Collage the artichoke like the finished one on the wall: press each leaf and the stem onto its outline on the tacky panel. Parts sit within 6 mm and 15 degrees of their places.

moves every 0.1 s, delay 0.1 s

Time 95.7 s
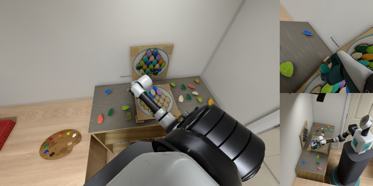C552 R491665378502600498443503582016t515527624i515571625m507544567r490542560l478540554e546624292 E460552

R531499499499467500500
R531498499499466500500
R532498499499466500500
R532498500500466501500
R532499500500467501500
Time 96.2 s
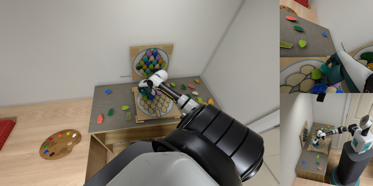C552 R507665378503600499408503538016t515527624i515571625m507544567r490542560l478540554e568608303 E460552

R531499500499467501500
R531498499499466500500
R530499499500466500500
R530500498500466500500
R529503498500468500500
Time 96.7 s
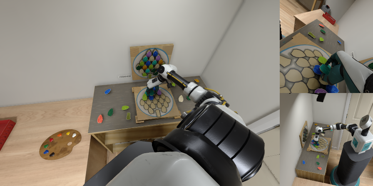C552 R522666378503600501401503484015t515527624i515571625m507544567r490542560l478540554e570600311 E460552

R525505499500472500500
R518507499500479500500
R510506499500488499500
R503504498500495499500
hold
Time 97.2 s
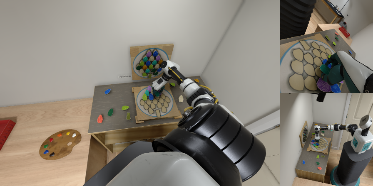C552 R530669378502600501411503455015t515527624i515570625m507544567r490542560l478540554e563601315 E460552

hold
R500498499500500500500
hold
hold
R500500498500501500500
R501502497500503500500
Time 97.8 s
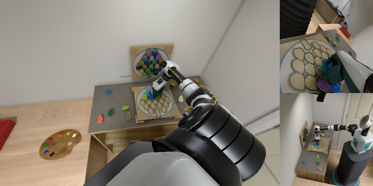C552 R530669378502600501411503455015t515527624i515570625m507544567r490542560l478540554e562601316 E460552

R502508497
R501512498
R499514498
R499512499
R499507499
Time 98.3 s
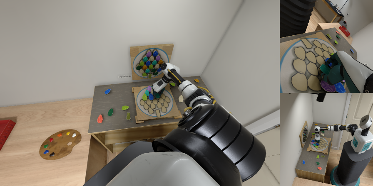C552 R531674377502600501410502457015t515527624i515570625m507544567r490542560l478540554e560603315 E460552

hold
hold
hold
R500498499t500502500i500498500
R500497499t500499500i500499500
R501494498t500498500i500502500
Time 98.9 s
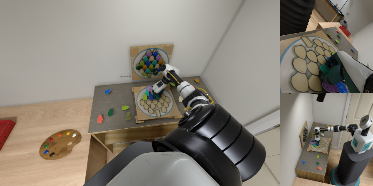C552 R531676377502600501410502457015t515527624i515570625m507544567r490542560l478540554e559603315 E460552

R501490497t500496500i500504500
R501487498t500496500i500505500
R501485499t500495500i500503500m500500501r500500501l500500501
R506481503501503501500t500496500i500501500m500499504r500500502l500500502
R513477508503507502500t500497500m500499505
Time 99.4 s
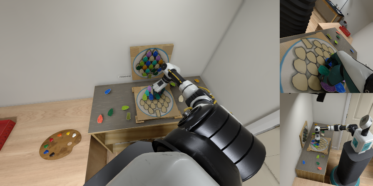C552 R531671377502600501410503457023t515521624i515575625m507544568r490542560l478540555e564601315 E460552

R525478515506512503500t500498500m500500505r500500502l500500502
R532483521508515505500t500498500r500500502
R530489519508514505500r500500502l500500502
R521494514506511503500m500500501r500500502
R511497507
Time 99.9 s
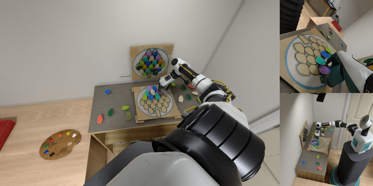C552 R543664386497599511403500476026t515518624i515575625m506544573r490542564l478540558e576590314 E460552

Rr500499501l501499501
R499498499501500500500r500499501
hold
Rr500499501
hold
